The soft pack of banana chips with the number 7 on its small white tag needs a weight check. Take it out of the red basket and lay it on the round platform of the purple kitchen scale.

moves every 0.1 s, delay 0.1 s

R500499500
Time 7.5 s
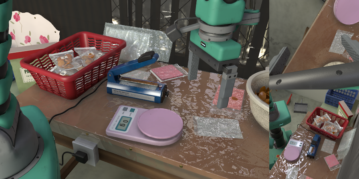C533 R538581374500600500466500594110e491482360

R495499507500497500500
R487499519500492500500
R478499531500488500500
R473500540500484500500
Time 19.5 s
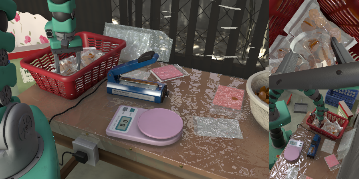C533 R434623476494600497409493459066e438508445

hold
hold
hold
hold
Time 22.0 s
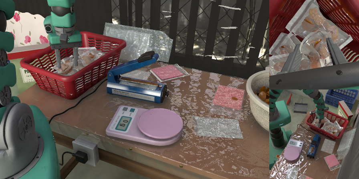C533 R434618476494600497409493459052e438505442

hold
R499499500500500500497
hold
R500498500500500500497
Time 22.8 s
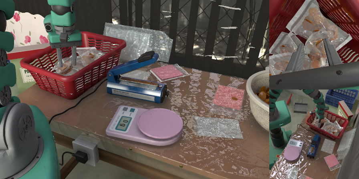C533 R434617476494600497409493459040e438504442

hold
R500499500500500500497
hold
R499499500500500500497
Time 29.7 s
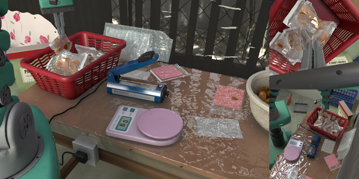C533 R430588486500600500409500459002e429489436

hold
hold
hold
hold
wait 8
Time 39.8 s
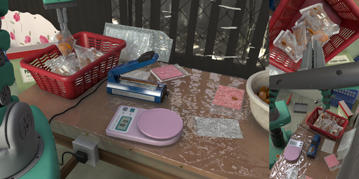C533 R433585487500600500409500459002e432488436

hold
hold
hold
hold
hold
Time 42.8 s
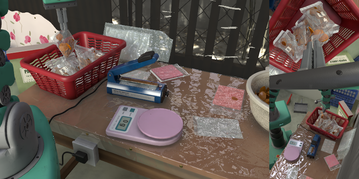C533 R433586487500600500409500459002e432488436

R501482505
R500420502
R499439500
R500526499
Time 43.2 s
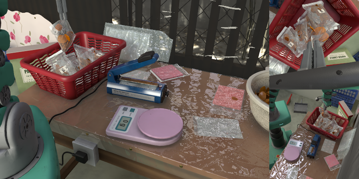C533 R434572488500600501409500459002e432485434

R500576500
R500517499
R499432500
R499440500
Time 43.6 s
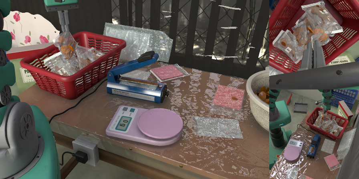C533 R434582488500600500409500459002e431490438

R499527499
R500578500
R500517499
R500432499
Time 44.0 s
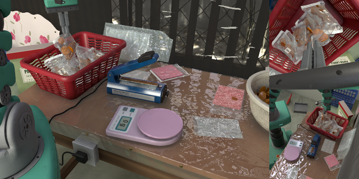C533 R434590488500600498409499459002e431491439

R499431499
R499501499e503501501
R500538500
R500525500
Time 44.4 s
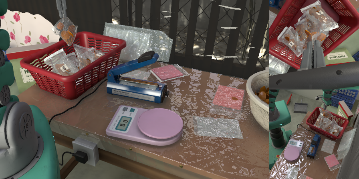C533 R434577488500600499409499459002e431484434

hold
R500499499
hold
hold
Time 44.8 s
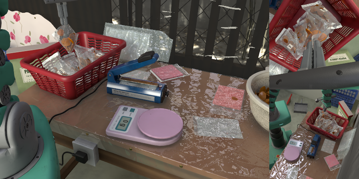C533 R434580488500600500409500459002e432486436

hold
hold
hold
hold
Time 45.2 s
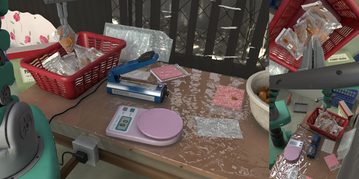C533 R434580488500600500409500459002e432486436

hold
hold
hold
hold
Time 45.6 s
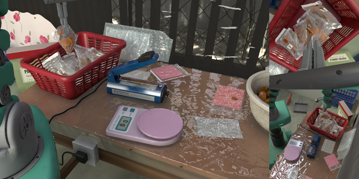C533 R434580488500600500409500459002e432486436

hold
hold
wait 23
R501485497
R504471493
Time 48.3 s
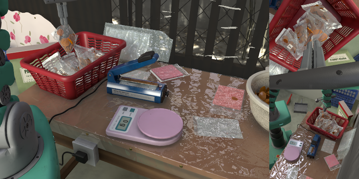C533 R434580488500600500409500459002e432486436

R510461485500501500500
R517461478499502500500
R525470469500504500500
R532484462499506499500
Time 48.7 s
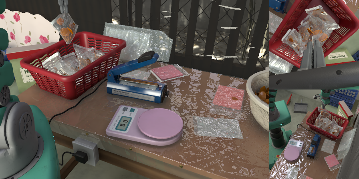C533 R438566482500600501408500460002e434479426

R536494458499507499500
R537498459499507500500
R538500457499507500500
R538502459499507500500
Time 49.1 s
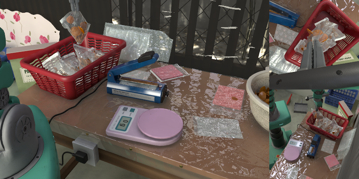C533 R452562465500600501405500469002e443473410

R539501459499507499500
R539503460499507500500
R540504460499507500500e525502469
R541505461499507499500e524504470
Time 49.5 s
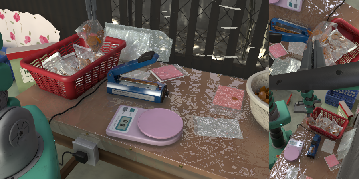C533 R468564447499600501402500479002e453472396

R541507462499507499500
R542509463499507499500
R543511464499507500500
R543512465499506500500
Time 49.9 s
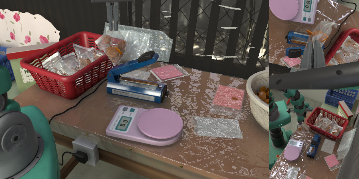C533 R486567431500600501401500489002e463474383

R544512466499506499500
R543514468499507499500
R541517472499507499500
R536521476500506499500
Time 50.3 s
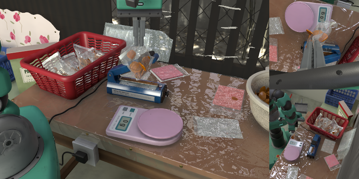C533 R504573417499600500400499498002e474478374

R528523483500504499500
R520524489500503499500
R514523494499503499500
R510519497
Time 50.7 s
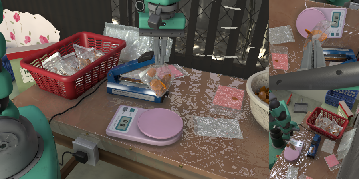C533 R516583409499600500400499505002e484484372

R505510499500501499500
hold
hold
R500499500
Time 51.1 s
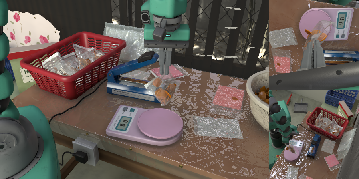C533 R519588409500600500400500507002e487487373

hold
hold
hold
hold
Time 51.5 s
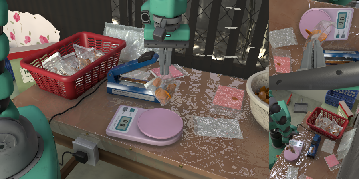C533 R519588409500600500400500507002e487487373

hold
hold
hold
hold
